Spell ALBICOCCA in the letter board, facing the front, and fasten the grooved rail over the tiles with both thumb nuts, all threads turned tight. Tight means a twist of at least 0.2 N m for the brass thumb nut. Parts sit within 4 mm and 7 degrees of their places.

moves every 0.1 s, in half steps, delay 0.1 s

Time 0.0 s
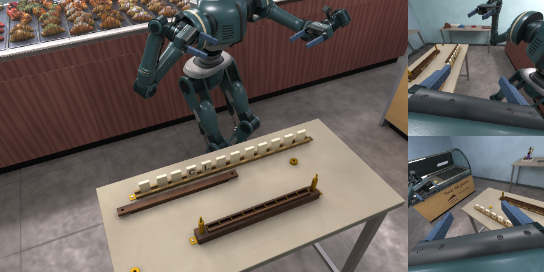C543 R502650531589531466465497406110e430705555 L592669574413529460465521591110e627695657

hold
B501499499
B502497498
B504493496
B507490495
B509487493
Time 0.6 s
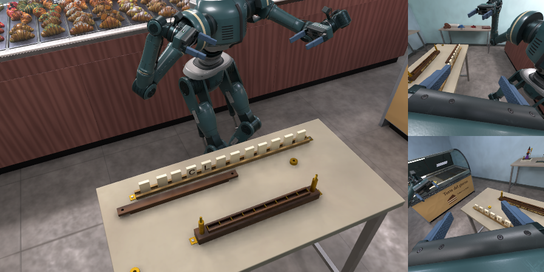C543 R500650528589531465464497407110e428704552 L591669570413529461466521592110e626695653

B511483491
B512480488
B514477487
B516475486
B518473485
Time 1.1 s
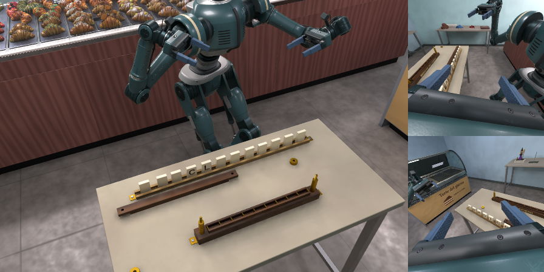C543 R491650515587531461460497408110e421704543 L584669554411529465470521593110e623695634

B519470483
B521468482
B522466481
B522465480
B523463479
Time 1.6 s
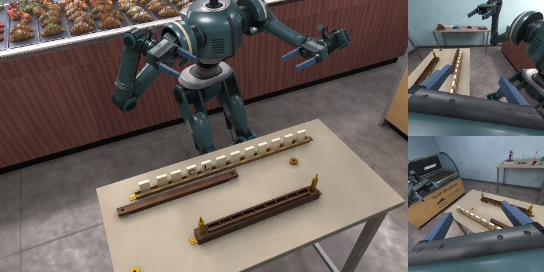C543 R477650496584531455454497411110e408704529 L572669528409529472477521595110e617695606

B524462478
B525461478
B525461478
B525461478
B524461478
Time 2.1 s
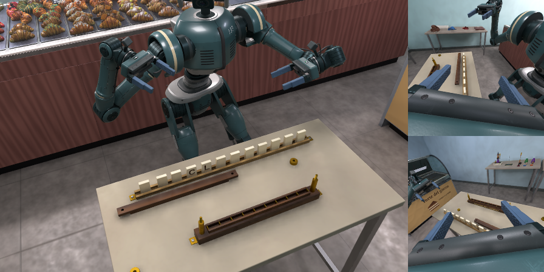C543 R460650477580531449447497415110e395704517 L557669502407529479484521597110e609695579

B524462478
B524462479
B523463479
B522464480
B522466481
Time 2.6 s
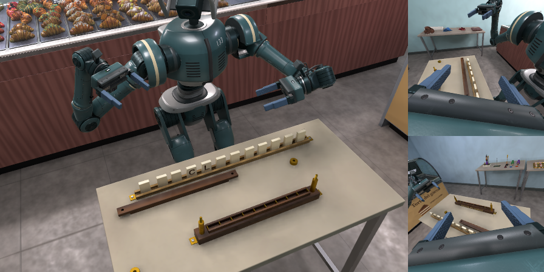C543 R439650458576531443440497420110e378704502 L538669474405529486493521598110e596695547

B521468482
B519471483
B518473484
B516475486
B514477487
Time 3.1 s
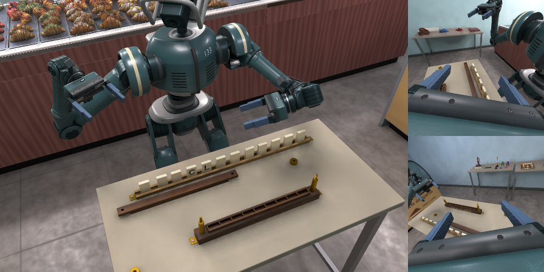C543 R421650443572531437435497424110e362704490 L521669452405529493499521598110e582695517

B512480489
B511483490
B509487492
B507490494
B505493496
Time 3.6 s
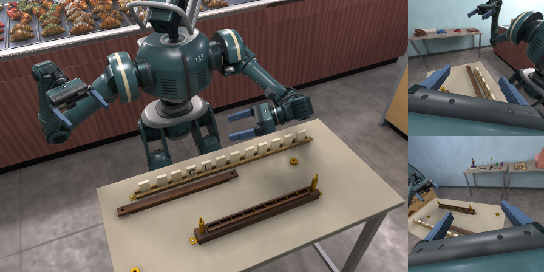C543 R411650436569531435432497426110e354705486 L511669442404529497503521598110e575695505

hold
hold
hold
hold
hold
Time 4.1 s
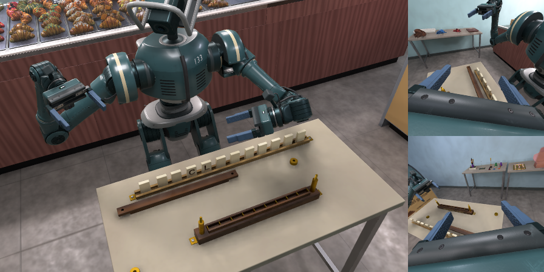C543 R411650435569531435432497427110e353705485 L511669441404529497503521598110e575695504

E502501
E517504
E546511
E580520
E609527
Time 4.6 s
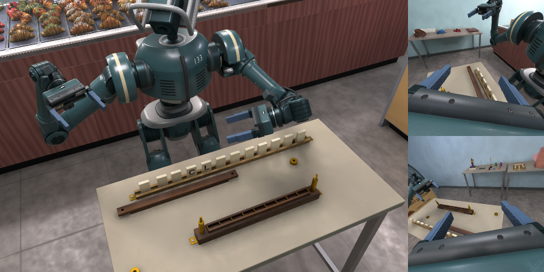C543 R411650435569531435432497427110e353705485 L511669441404529497503521598110e575695504

E626531
E628532
E613528
E584521
E549512
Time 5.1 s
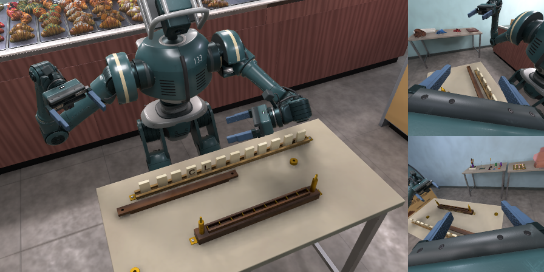C543 R411650435569531435432497427110e353705485 L511669441404529497503521598110e575695504

hold
hold
hold
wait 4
R501500498
R504500498500496500500
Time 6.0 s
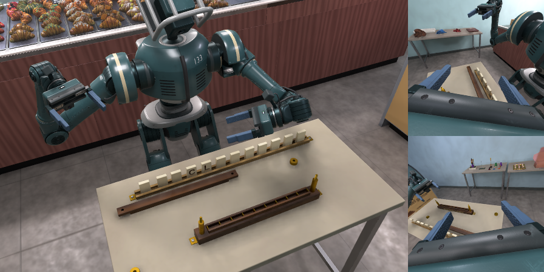C543 R411650435569531435432497427110e353705485 L511669441404529497503521598110e575695504

R506502494501494503500
R508502491501492503500e503496488
R512502489501490503500e504496482
R516504486501486503500e505494480
R518504483501484506500e504492479
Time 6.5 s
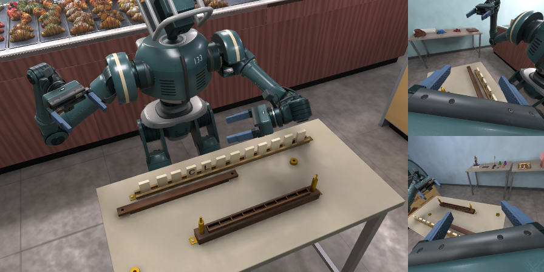C543 R413650433573532439437496423110e353704483 L511669441404529497503521598110e575696504

R521506482501482506500e505488477
R524508480501482506500e505488477
R526510476503480507500e506486475
R528512475502478508500e505484473
R529514473501478510500e506484471
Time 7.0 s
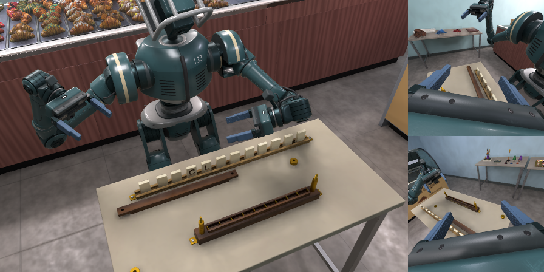C543 R419652428580538453452495413110e355700476 L511669441404529497503521598110e575695504

R530516471501478510500e506480471
R530520471503478511500e505478473
R528524470503478511500e503478476
R527528468503478511500e506478475
R526532466503478511500
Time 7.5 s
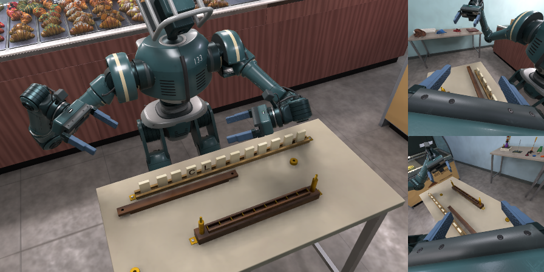C543 R428658419584548474474493404110e356693467 L511669441404529497503521598110e575695504

R521534466503480511500
R517538466503482511500
R509542466502484513500e501472484
R505544465503486514500e495466490
R498544466504490512500e496468491
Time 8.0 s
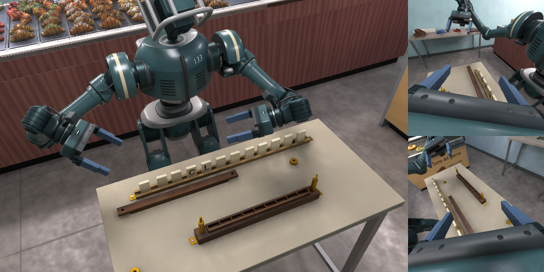C543 R432668410581557490492493401110e357687463 L511669441404529497503521598110e575696504

R493546465503490511500e497472493
R487548468503492511500e496472495
R480548468503494511500e499478494
R472548469503496511500e498478496
R469546471503496511500e496476500
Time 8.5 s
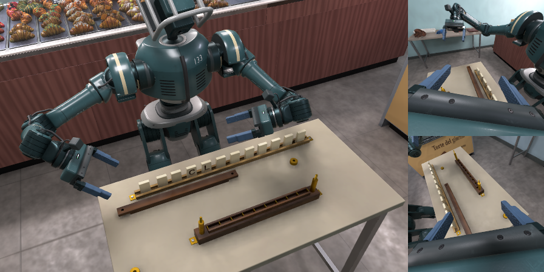C543 R429682401574567500502497400110e357678460 L511669441404529497503521598110e575695504

R464544475501498510500e494478501
R462542478501500510500e493480503
R461540480502500508500e494480501
R461534483502500508500e496486502
R462532486500500507500e494486506
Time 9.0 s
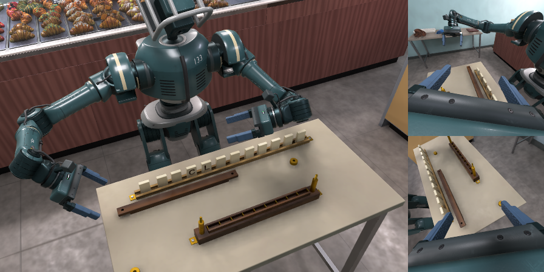C543 R419693395569572502504499400110e355674461 L511669441404529497503521598110e575696504

R462528488500500507500e495486504
R467524489501502506500e497488501
R472520492
R475516494501502503500
R480512497
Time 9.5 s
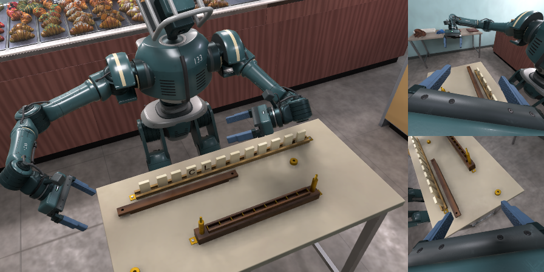C543 R410700392565576502504500400110e354671462 L511669441404529497503521598110e575695504

R489508498501500503500
R496504500
R498502499
hold
hold
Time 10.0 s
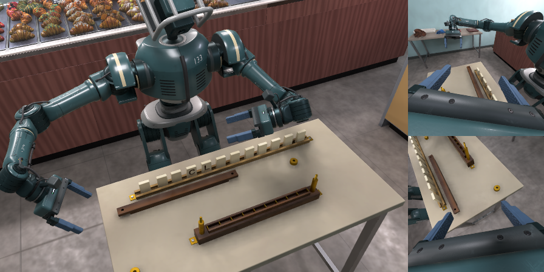C543 R407702391564577502503500400110e354671462 L511669441404529497503521598110e575695504

hold
L502502501
L508508503499498497500
L517516503501494494500
L525524506502492489500e526492526
L534534509502490485500e537488539
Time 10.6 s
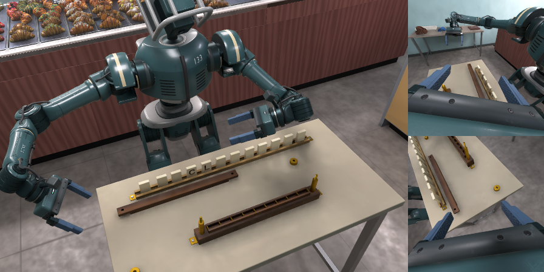C543 R407702391564577503503500400110e354671462 L513672441406532494501520598110e576696506

L543542515503486483500e540488549
L550552522504484482500e543488560
L556558528507484478500e545484568
L563562535508484476500e545478575
L566566541509484475500e543474583
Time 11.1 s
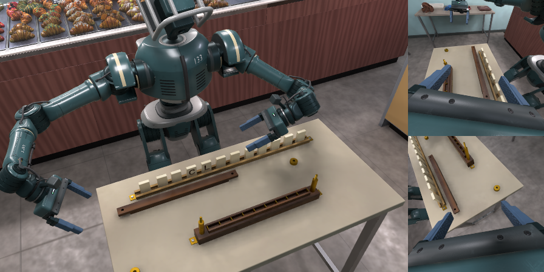C543 R407702391564577503503501400110e354671462 L528687448416551483490516598110e590691524

L568568549510482473500e540466591
L567568558511482474500e533464594
L568566566512484477500e525464596
L564562571514484478500e517460593
L559556575515486479500e511456589
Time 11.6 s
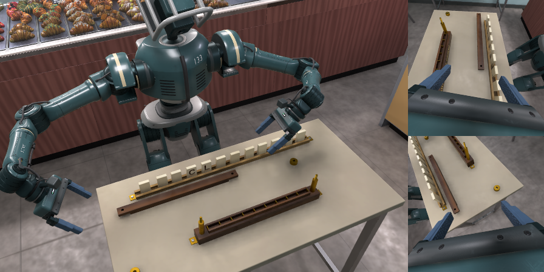C543 R407702391564577502503500400110e354671462 L547706465434571477477510597110e598681550

L551550577514486481500e504452588
L545544575512488484500
L538536571513488487500
L531530564512490489500
L523524557511492490500
